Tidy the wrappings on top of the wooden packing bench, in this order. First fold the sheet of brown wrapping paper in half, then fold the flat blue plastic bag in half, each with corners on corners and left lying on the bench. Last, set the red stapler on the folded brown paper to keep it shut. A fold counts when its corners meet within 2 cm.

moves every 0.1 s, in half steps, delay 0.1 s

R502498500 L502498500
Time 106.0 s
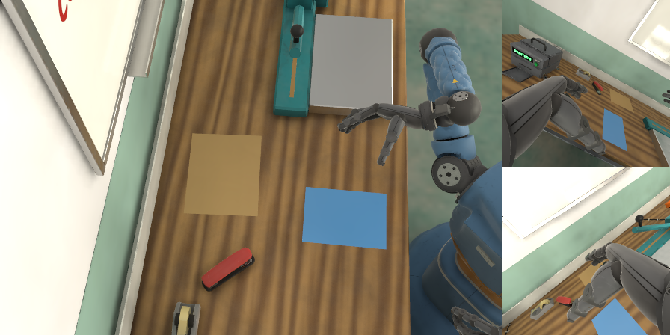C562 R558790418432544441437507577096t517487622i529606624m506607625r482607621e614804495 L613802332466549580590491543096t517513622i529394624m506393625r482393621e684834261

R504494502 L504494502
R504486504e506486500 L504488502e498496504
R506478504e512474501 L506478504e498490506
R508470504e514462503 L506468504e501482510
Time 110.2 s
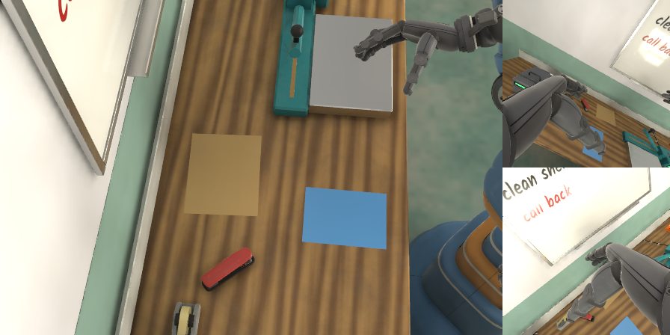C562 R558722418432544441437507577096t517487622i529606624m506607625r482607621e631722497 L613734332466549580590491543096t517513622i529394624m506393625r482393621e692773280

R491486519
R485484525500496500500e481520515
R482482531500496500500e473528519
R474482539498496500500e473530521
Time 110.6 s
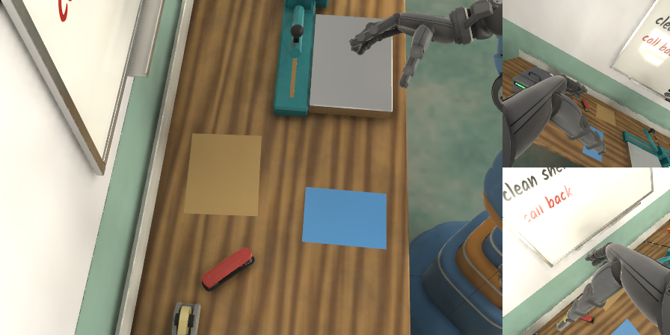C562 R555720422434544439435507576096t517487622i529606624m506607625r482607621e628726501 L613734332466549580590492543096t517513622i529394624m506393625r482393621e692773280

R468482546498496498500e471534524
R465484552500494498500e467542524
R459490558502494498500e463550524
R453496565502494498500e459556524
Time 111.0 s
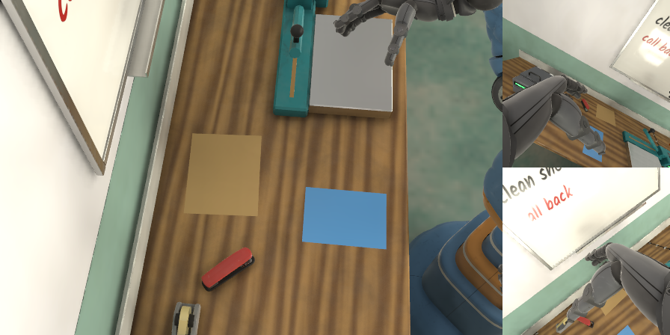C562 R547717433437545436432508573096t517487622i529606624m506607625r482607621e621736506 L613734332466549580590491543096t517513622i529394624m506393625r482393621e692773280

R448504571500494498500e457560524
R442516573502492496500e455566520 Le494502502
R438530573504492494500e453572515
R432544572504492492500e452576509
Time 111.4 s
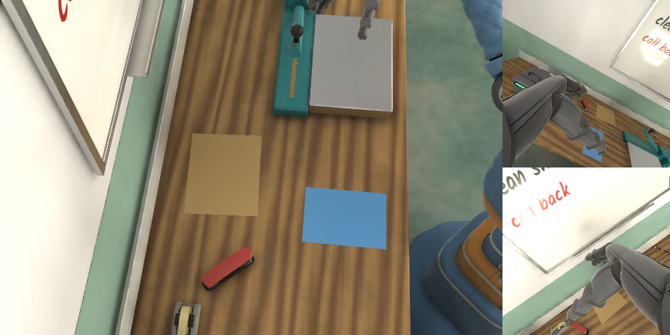C562 R535720448443548433428510569096t517487622i529606623m506607625r482607621e611751511 L613734332466549580590492543096t517513622i529394624m506393625r482393621e691773280

R430558568503490490500e452580503
R429574562505488490500e450582495
R431590552507486488500e449586487
R432602540507482488500
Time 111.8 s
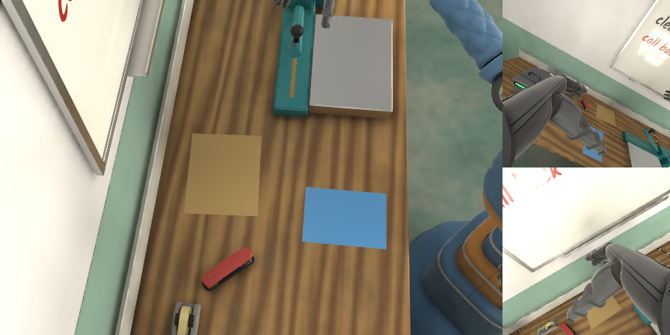C562 R519735463453554430423514562096t517487622i529606623m506607625r482607621e600769510 L613734332466549580590491543096t517513622i529394624m506393625r482393621e691773280

R431614526509480487500
R429624516511482487500
R424630510514484491500e457578454
R420638506518488497500e457582444
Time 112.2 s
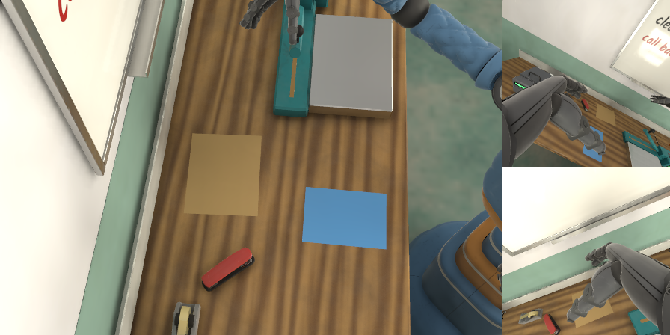C562 R502762469469563429416518552096t517487622i529606623m506607625r482607621e589788502 L613734332466549580590491543096t517513622i529394624m506393625r482393621e691773280

R418644500524492499500e461574438
R422650494532492500500e464566434
R431650484536490500500e470562429
R444648473538488498500e474554429
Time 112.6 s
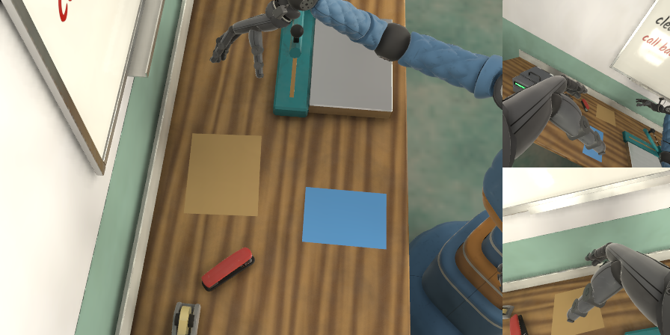C562 R484796468477576440412510547096t517487622i529606623m506607625r482607621e582803488 L613734332466549580590491543096t517513622i529394623m506393625r482393621e691773280

R458642462540484498500e476548427
R469632454540480496500e482540427
R481622449540480496500e486536431
R491608446538478496500e490530432
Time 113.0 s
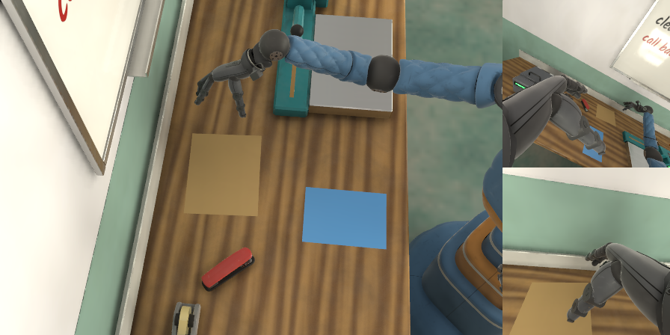C562 R475829460487591462407502536096t517487622i529606623m506607625r482607621e578813473 L613734332466549580590491543096t517513622i529394623m506393625r482393621e691773280

R499594446536476496500e490526434
R503580448532476496500e493520440
R505568452528478496500e495514448
R508552458524480497500e496508456
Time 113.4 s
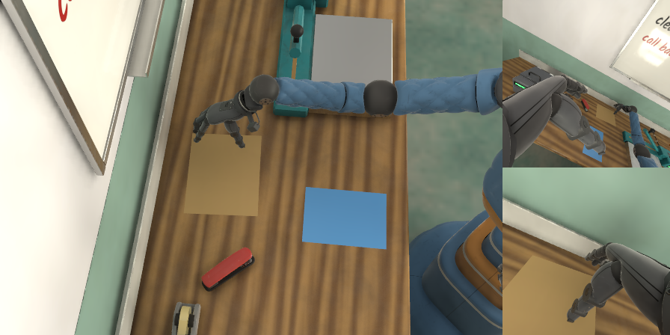C562 R475850449496599485402498518096t517487622i529606623m506607625r482607621e577818461 L613734332466549580590491543096t517513622i529394624m506393625r482393621e691773280

R508540464520484497500e498504462
R508528472516488499500e496504470
R507518482510492499500e499502480
R506508492504496500500
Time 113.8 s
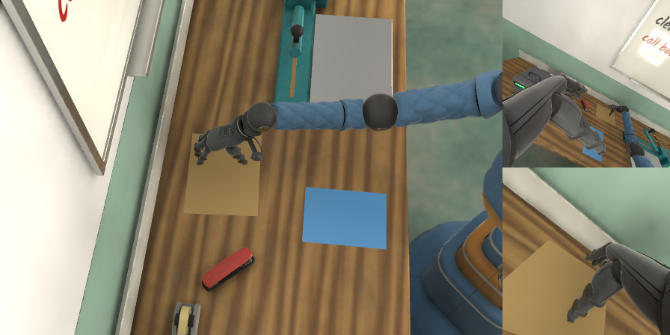C562 R476859442499600499400499506096t517487622i529606623m506607625r482607621e577820455 L613734332466549580590491543096t517513622i529394624m506393625r482393621e691773280

R504498498502498500500
hold
hold
hold
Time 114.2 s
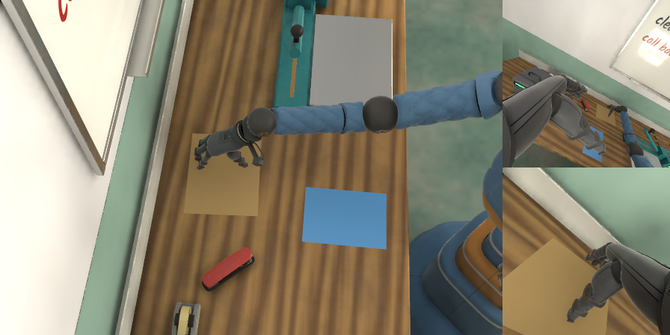C562 R476860442499600500400499505096t517487622i529606623m506607625r482607621e577819455 L613734332466549580590491543096t517513622i529394623m506393625r482393621e691773280

R504496500
R506496500
R508492500
hold
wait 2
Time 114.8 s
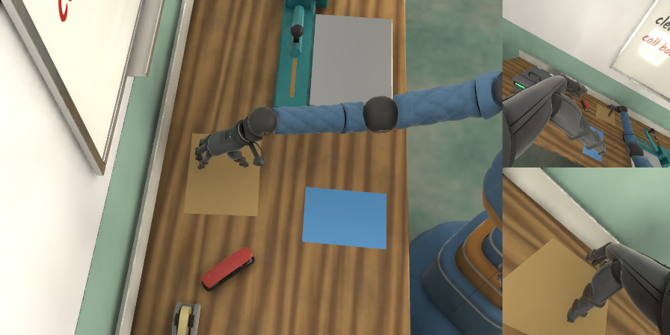C562 R476859442499600500400499505096t517487622i529606623m506607625r482607621e577820455 L613734332466549580590491543096t517513622i529394623m506393625r482393621e691773280

Ri500501500
Rt500495498i501507497m500503498r500501499
Rt500486494i501513493m500511494r499507496
Rt500480488i502519487m500517489r499511493
Rt500481487i502518486m500516488r498519487
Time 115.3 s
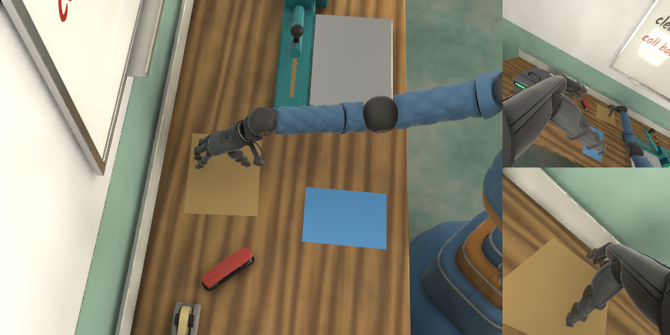C562 R476859442499600500400499505096t517475617i530618618m506617619r481613617e577820455 L613734332466549580590491543096t517513622i529394623m506393625r482393621e691773280

Rt500488490i501512489m500511491r499514490
Ri501506493m500508493
Rt500498497r499506495
Ri500501499
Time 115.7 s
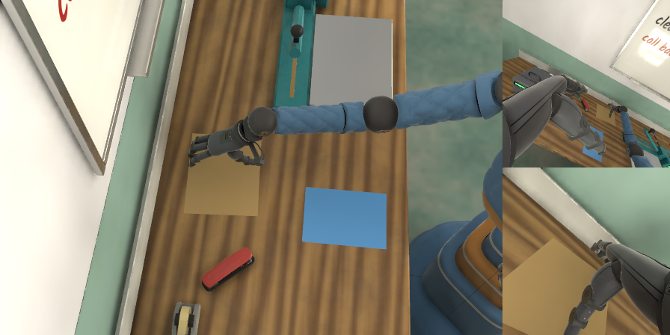C562 R476859442499600500400499505096t517463607i532629606m506630608r480628607e577820455 L613734332466549580590491543096t517513622i529394624m506393625r482393621e691773280

R504504500
R504522502
R504540504
R504550504
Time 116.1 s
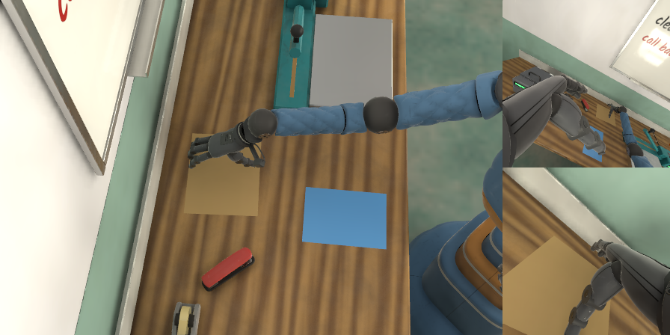C562 R476865442499600500400499505096t517464607i532630606m506631607r479631604e578821455 L613734332466549580590491543096t517513622i529394624m506393625r482393621e691773280

R502546502
R504534502
R504520500
R504514500
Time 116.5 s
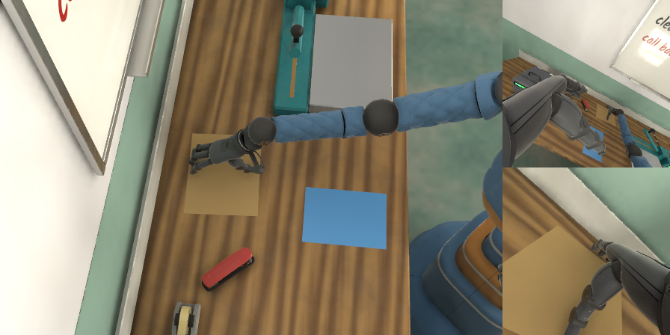C562 R476874443499600500400499505096t517464607i532630606m506631607r479631604e578822454 L613734332466549580590491543096t517513622i529394624m506393625r482393621e691773280

R504510500
R504510500
R504506500
hold
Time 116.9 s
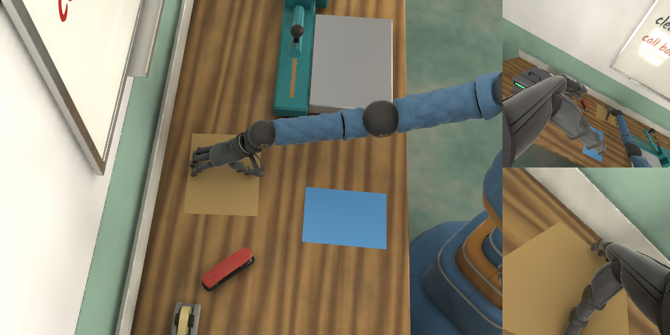C562 R476877443499600500400499505096t517464607i532630606m506631607r479631604e578821453 L613734332466549580590491543096t517513622i529394624m506393625r482393621e691773280

hold
R504500502t500499499
R504502502500500498500
Rt500499499
R506500500
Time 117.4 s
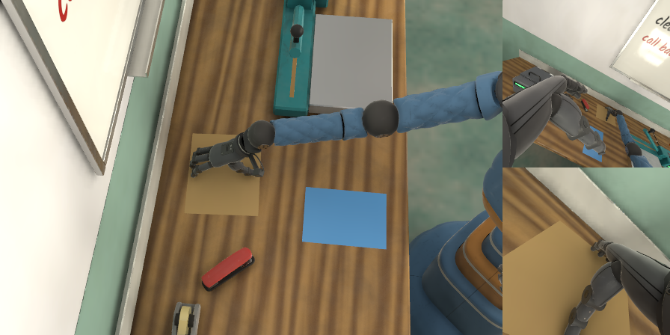C562 R476877443500600500400500505096t517463606i532630606m506631607r479631604e577820452 L613734332466549580590492543096t517513622i529394624m506393625r482393621e691773280

hold
hold
Rt500502502i500497503m500497503r500496503
Rt500506506i499491507m500492507r501491507
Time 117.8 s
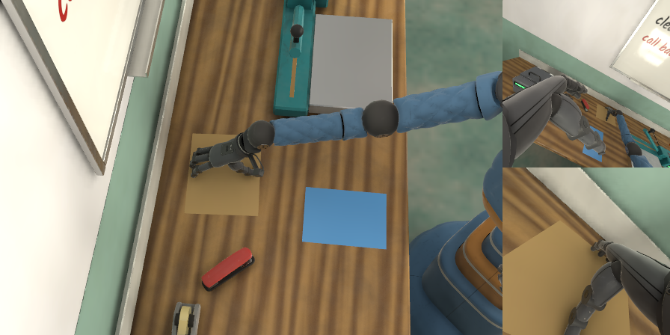C562 R476877443500600500400500505096t517463606i532629607m506631607r480630605e577820452 L613734332466549580590491543096t517513622i529394623m506393625r482393621e691773280

Rt500512510i499487510m500488510r501488510
Ri499491507m500487510r501493506
Rt500508506m500493505r501495504
Ri500496503m500492505
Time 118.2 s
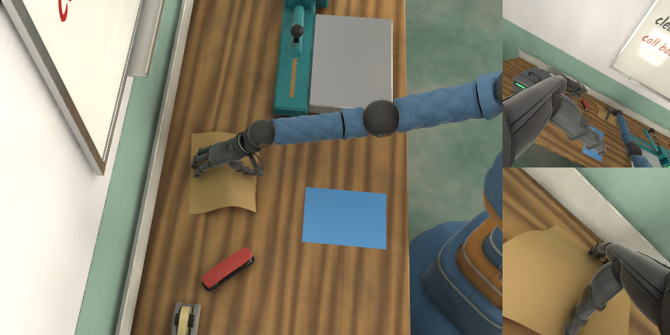C562 R476875443499600500400499505096t516469613i531620615m506625615r481619614e577820452 L614734332466549580590492543096t517513622i529394624m506393625r482393621e691773280

Rm500493504r500498501
hold
Rt501506504
Rt501506503
hold
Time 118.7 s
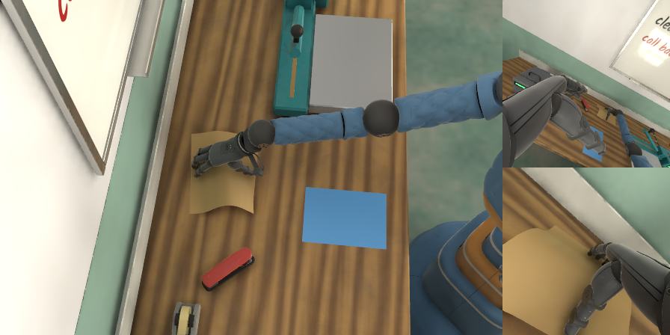C562 R475875443498600500400498505096t516470613i530618617m506624616r481617615e577820452 L614734332466549580590492543096t517513622i529394624m506393625r482393621e691773280

R508516502t500503501i500495502m500495501r500497502
Rt500504502i499493503m500493502r501492505
Rt500506503i499492504m500492503
hold
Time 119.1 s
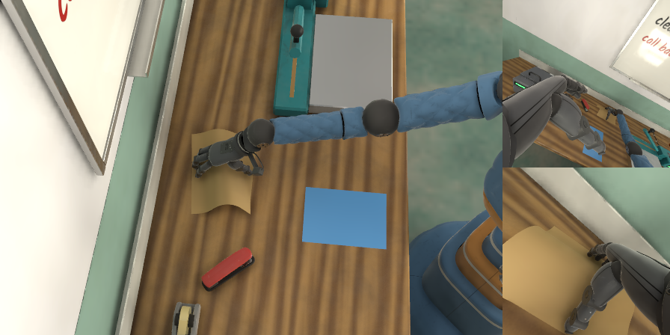C562 R475875442499600500400499505096t516474616i530615618m506621617r481613618e577819452 L614734331466549580590492543096t517513622i529394624m506393625r482393621e691773280

R510516501t500506503
R510514501
R510512501
R510510503t501504502m500497501
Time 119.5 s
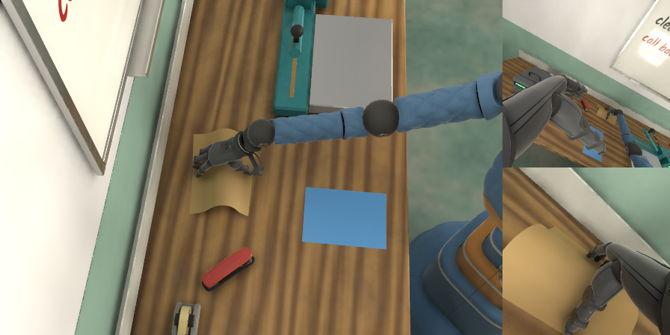C562 R475874442498600500400498505096t516475616i530613620m506618618r482610619e577820452 L613734332466549580590492543096t517513622i529394624m506393625r482393621e691773280

R510508503t501503501i500497501
R508506502t500502501
R508504502t500501500i500498501
R508502502m500498501r500499501
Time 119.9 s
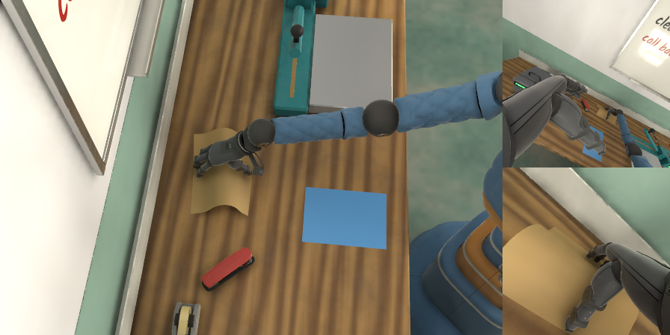C562 R476874442499600500400499504096t517477617i530612620m506617618r482610620e577820453 L613734332466549580590491543096t517513622i529394624m506393625r482393621e691773280

Rt500499500
Rr500498501
Rm500498501
hold
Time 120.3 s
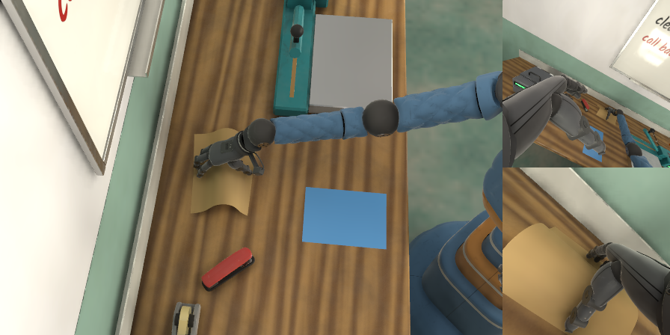C562 R476874442499600500400499504096t516476617i530612620m506617619r482609620e578821453 L613734332466549580590491543096t517513622i529394624m506393625r482393621e691773280

Rt500504501i500497501m500497501
Rt500506502i500495502m500496501
R506502502t500506502
R506500502
